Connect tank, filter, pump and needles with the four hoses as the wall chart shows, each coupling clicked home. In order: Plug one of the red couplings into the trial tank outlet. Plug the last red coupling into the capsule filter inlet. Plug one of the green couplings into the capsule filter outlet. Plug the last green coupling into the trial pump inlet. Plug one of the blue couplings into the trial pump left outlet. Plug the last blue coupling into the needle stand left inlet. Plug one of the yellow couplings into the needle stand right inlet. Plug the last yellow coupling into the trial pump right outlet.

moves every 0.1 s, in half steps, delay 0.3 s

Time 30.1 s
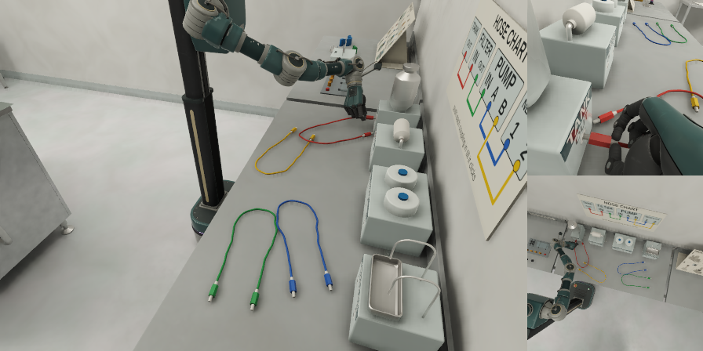C539 R602660534538590479452500412000t516539606i519555607m506545562r489543556l477542550e524602531

hold
hold
R506496496506500498500
R509496491512500495500
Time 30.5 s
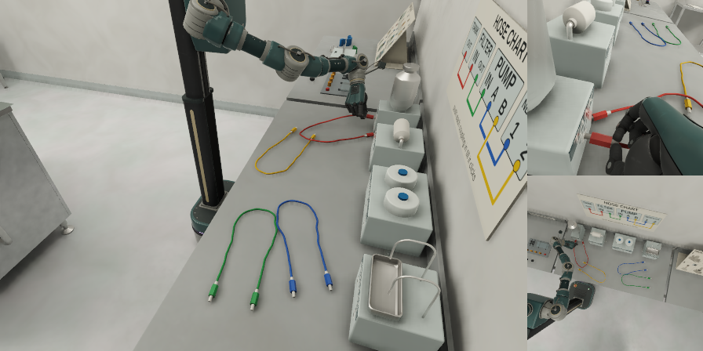C539 R602660534537591480452500412000t516539606i519555607m506545562r489543556l477542550e524602532

R513498489514500495500e504488478
R515498489514498495500e506486476
R517494489514498495500e506486478
R521494489512500493500e503486482
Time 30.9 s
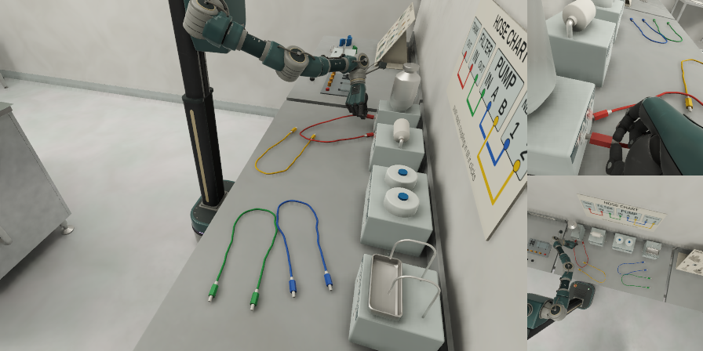C539 R603660534538591484451505413000t516539606i519555607m506545562r489543556l477542550e524602529

R523496490510500493500e505486490
R523496490508500495500e505486492
R518494493
hold
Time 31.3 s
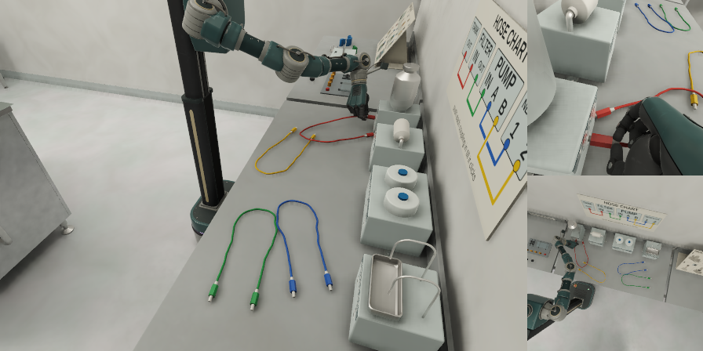C539 R604660533541591492452514414000t515539606i519556607m506545562r489543556l477542550e525600524

R517494491500498498500t505519487
hold
hold
R512494493
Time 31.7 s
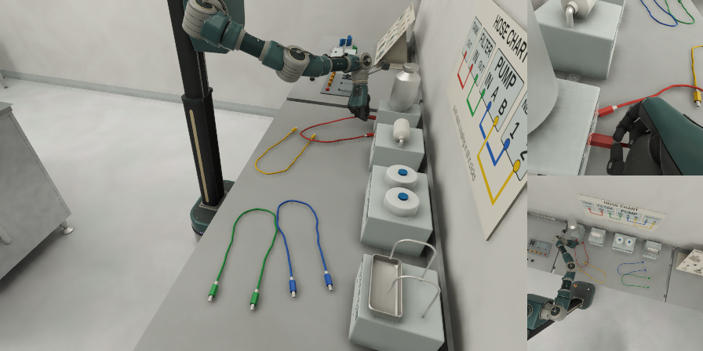C539 R605660533541591495452517414000t515540606i519556607m506545562r489543556l477542550e525600523

R506496496
R502496498e503490492
R500498500e504488494
R498498500e504492496
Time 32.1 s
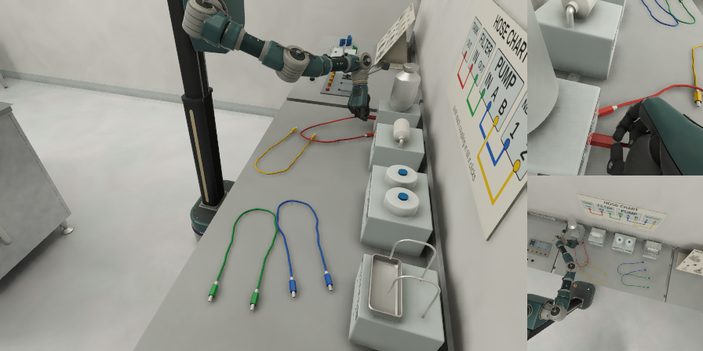C539 R605660533542591495452518414000t515540606i519556607m506545562r489543556l477542550e525600522

R498498502
hold
hold
Rt505516489i503485490m500500501l501499501
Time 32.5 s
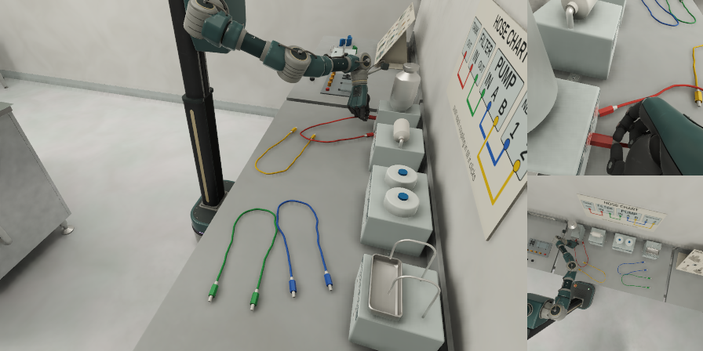C539 R605660533542591495452518414000t515540607i519556607m506545562r489543556l477542550e525599521

Rt503505496i501494496m500499505r500498504
Rt502494500i499506499m500498508r501497508l501497505
Rt502489500i498510500m500499507r500498506l501498508
R496498502t503488501i499511501
Rt503489501i499506501m500500502r500500502
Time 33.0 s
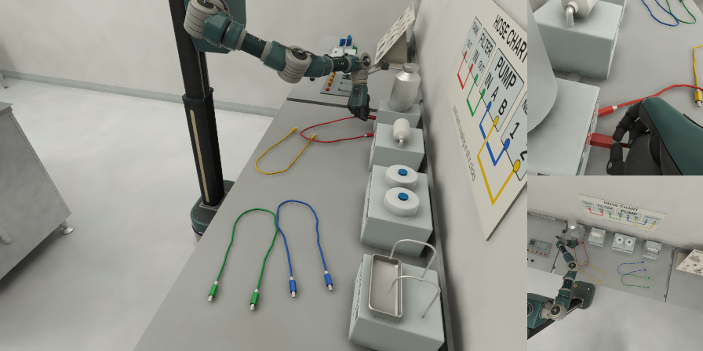C539 R605660533542591495452518414000t516537606i519558606m506543568r490540561l478540554e525599521

Rt501496500m500500504r500500502l500500502
Rt499500500i500499500r500500502
Rt499502500r500500502
hold
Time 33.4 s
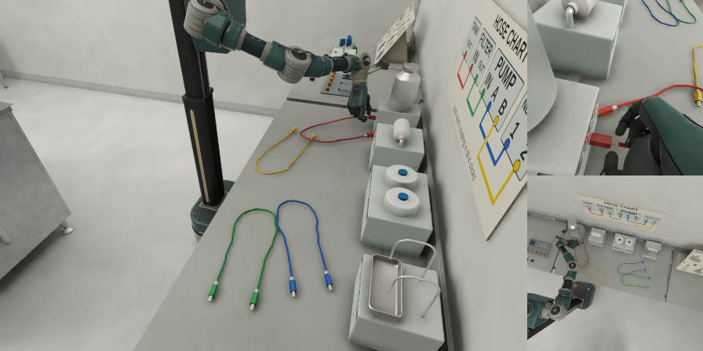C539 R604660533542591495452518414014t518526607i517566608m506543572r490540564l479539559e525599520

R498498500
hold
R492488503
R482470503
R470452496498492498500e494486444
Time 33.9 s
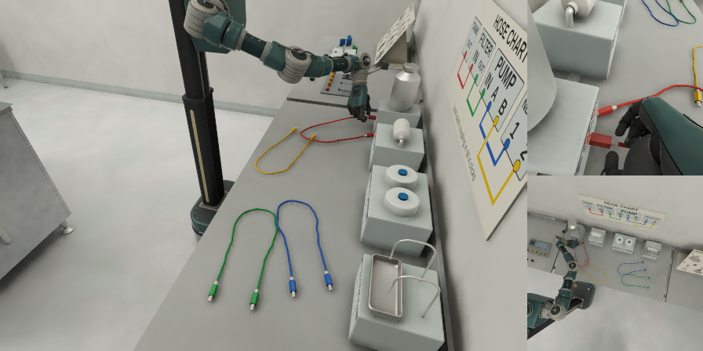C539 R604660533542591495452518414012t517528607i517566608m506544574r490540566l478539560e525599520

R459444485494480498500e486482419
R458452469490466497500e478484407
R465472458488458497500e468488408
R477492453488452495500e464490412
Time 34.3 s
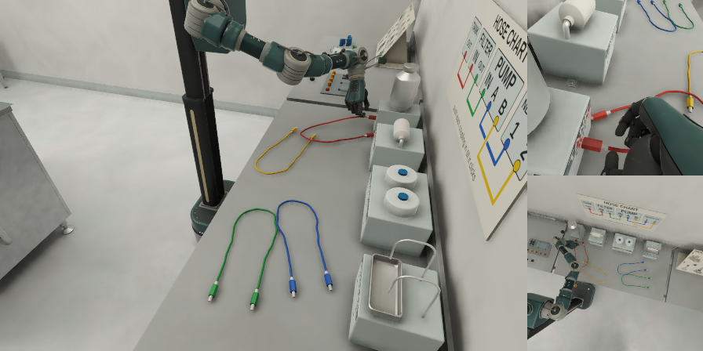C539 R598651531543590497461516409012t517528607i518566608m506544574r490540566l478539560e523597510

R485508455488450495500e460492418
R491520455489450493500e457494425
R497528454489450491500e453494431
R501536460489454491500
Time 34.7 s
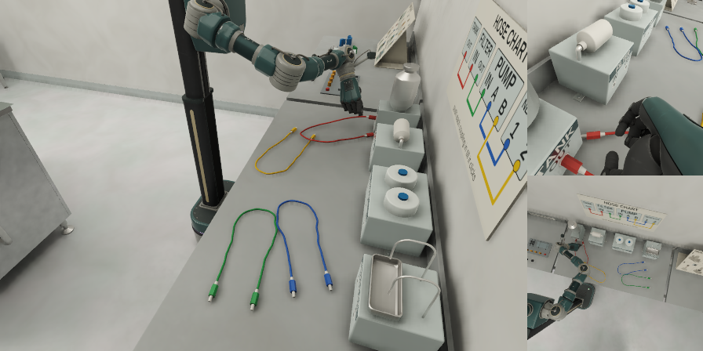C539 R594650523546589503489509401012t517528607i518566608m506544574r490540566l478539560e516594491

R506542468491458491500
R509542479495468492500
R509538487498480496500
R508526495498490498500
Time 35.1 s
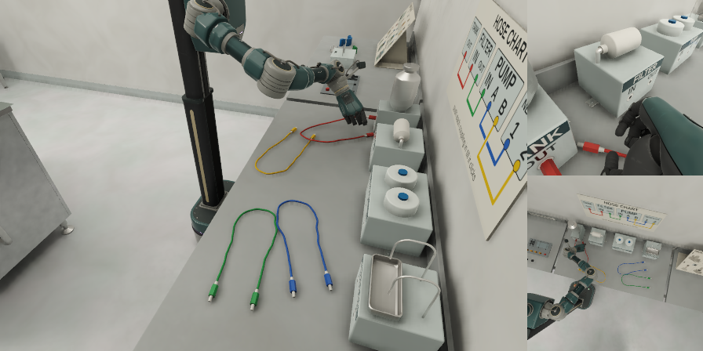C539 R594657515548587513523502403012t517528607i518565608m506544574r490540566l478539560e507594479

R502514502
hold
hold
hold
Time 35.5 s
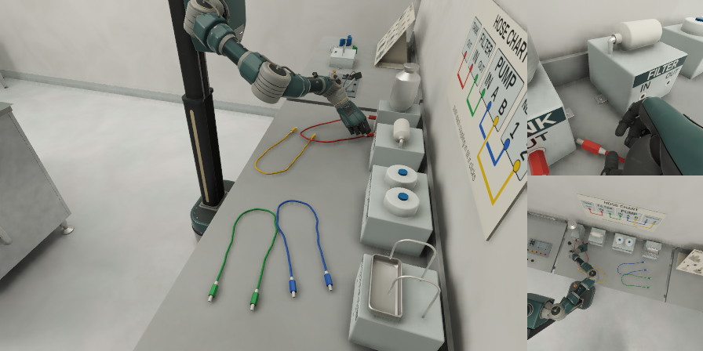C539 R596663513548586516532500405012t517528607i518566608m506544574r490540566l478539560e505596478

hold
R502508504500504500500
R506520506500506500500
R511530509500508500500e516514527
R515530509500508500500e520514531
R513526509500506500500
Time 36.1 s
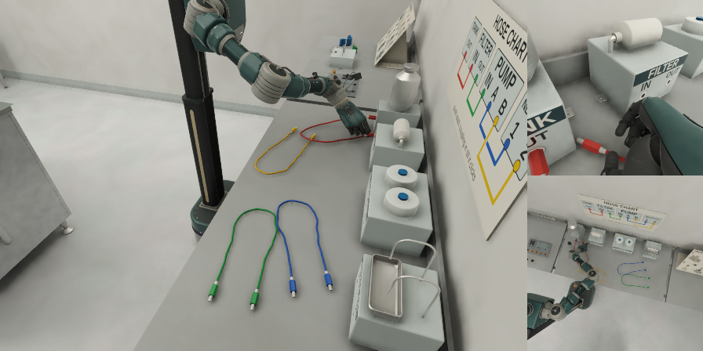C539 R596664513549586516531500405012t517528607i518566608m506544574r490540566l478539560e505598480

R508522505
R504516502
R502510502
hold
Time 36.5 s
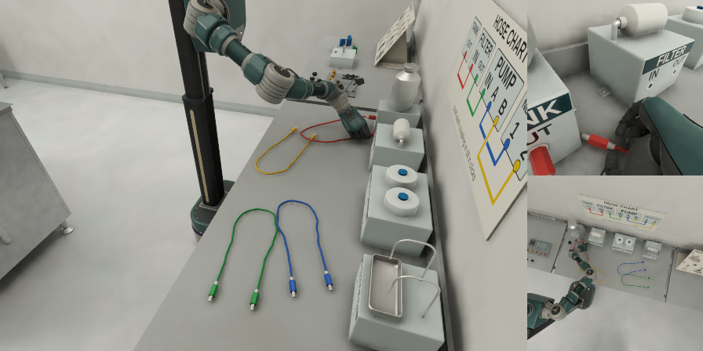C539 R599670514549586514526500404012t517528607i518566608m506544574r490540566l478539560e508600485

hold
Rt500502500i500497500
Rt500504500i500495500
hold
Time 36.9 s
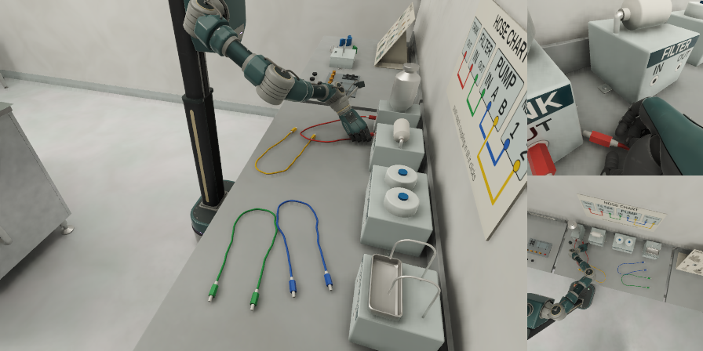C539 R600672514549586514526500404011t517528606i518565608m506544574r490540566l478539560e508601485

Rt500503500i501495500
Rt500502500i501495500
Rt500502500
Rt499503500i500495500
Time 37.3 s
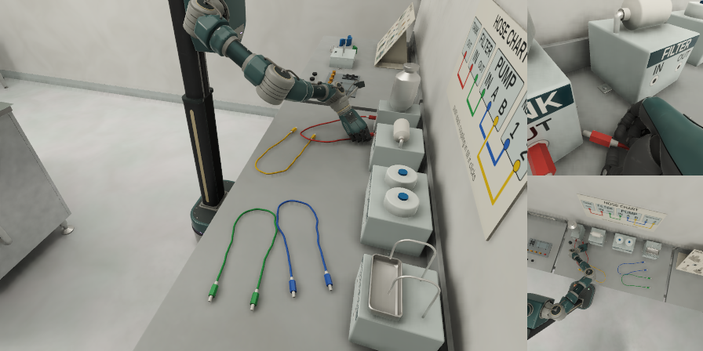C539 R600672514549586514526500404006t518532606i518561608m506544574r490540566l478539560e508601485

R498500502t499503500i500495500
Rt499503500
Rt500502499i501497499
Rt501507496i502493496m500500497r500500497l501500498
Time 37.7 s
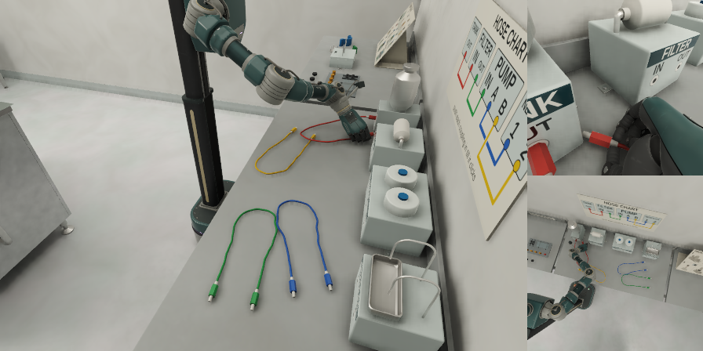C539 R600672514549586514526500404000t518534607i519556608m506544574r490540566l478539560e508601485

Rt501512493i502489493
Rt501513493i502488493m500500497r500500497l501500497
Rt500509496i500492495m500500497r500500497l501500497
Rt500510495i500491494m500500497r500500497
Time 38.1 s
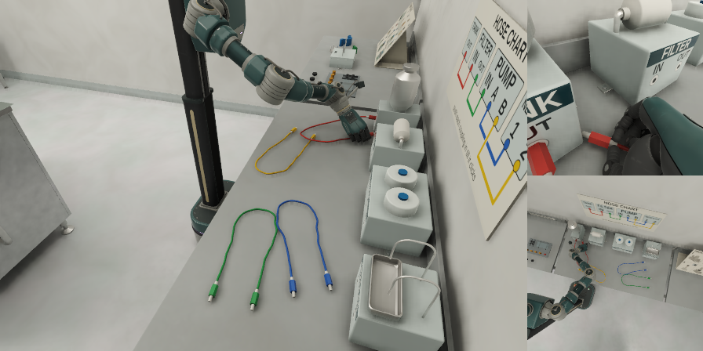C539 R600672514549586514526500403000t518536606i521554608m506544571r490540564l479539558e508601485

Rt501508496i502492496m500500497r500500497l501500498
Rt500505498i500495498m500500497r500500497l500500498
Rt499506497i496494496m500500497l500500498
Rt500508496i498492495m500500497r500501497l500500498
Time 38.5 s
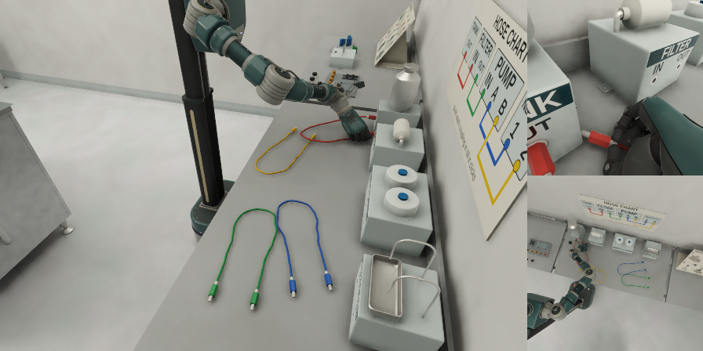C539 R599672514549586513526500403000t519537606i524553608m506544568r490540561l479539555e508601485

Rt500505498i500494497m500500497l500501498
hold
Rt500506497i500493496m500501498r500501499
R496494500t501509496i501490494l500501499
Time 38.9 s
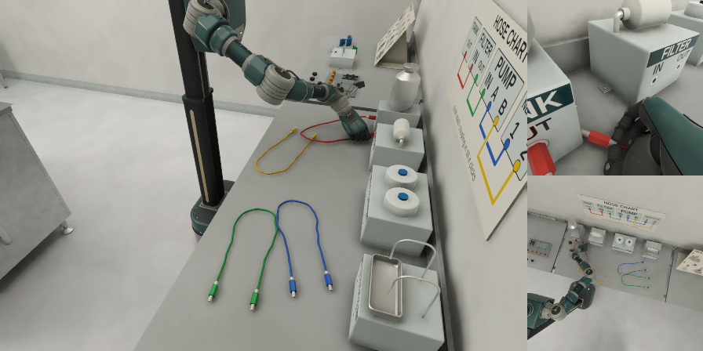C539 R600672514549586514526500404000t518537606i520554608m506544564r490541557l479540552e508601485

R492488501r499501499
R490478501t501508496i501491495r499501499l500501499
R488468501r499502499
R486458501
R484450501e497474478
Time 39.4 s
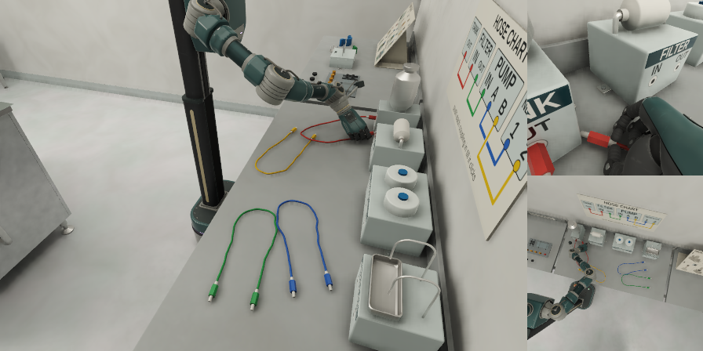C539 R599670514549586514526500403000t518537606i522554608m506545563r490542556l478541551e508600484

R476436506500502498500e496468476
R470424506500506496500e494468476
R470428506501516492500t501509495i502490494e495480484
R472440504503526486500t502511494i503488493e500494496
